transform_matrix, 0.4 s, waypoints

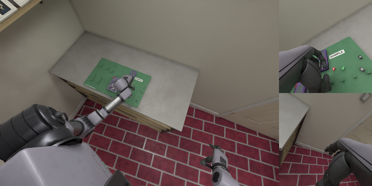R 428 -319 131, 0 0 -100, 100 0 0, 96, tips 15 -12 123, 26 105 124, 5 106 125, -16 106 122, -40 102 103. L 445 387 69, 6 -3 -100, -84 -55 -3, 6, tips 15 -31 109, 22 -61 110, 5 -43 74, -11 -40 66, -27 -38 59. Base. Head 45 68. Camera 201 40 889, 27 27 -92, 70 -71 0
right matrix: 0.001 1.000 -0.002 0.428 1.000 -0.001 -0.003 -0.319 -0.003 -0.002 -1.000 0.131; gripper: 0.096; thumb: 0.015 -0.012 0.123; index: 0.026 0.105 0.124; middle: 0.005 0.106 0.125; ring: -0.016 0.106 0.122; little: -0.040 0.102 0.103
left matrix: 0.543 -0.838 0.057 0.445 -0.838 -0.545 -0.027 0.387 0.054 -0.033 -0.998 0.069; gripper: 0.006; thumb: 0.015 -0.031 0.109; index: 0.022 -0.061 0.110; middle: 0.005 -0.043 0.074; ring: -0.011 -0.040 0.066; little: -0.027 -0.038 0.059
base: 0.000 0.000 0.000
head: 0.777 1.181

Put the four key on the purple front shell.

right matrix: 0.001 1.000 -0.003 0.428 1.000 -0.001 -0.001 -0.319 -0.001 -0.003 -1.000 0.131
left matrix: 0.577 -0.816 0.029 0.515 -0.815 -0.578 -0.042 0.311 0.051 0.001 -0.999 0.048; index: 0.022 -0.062 0.109
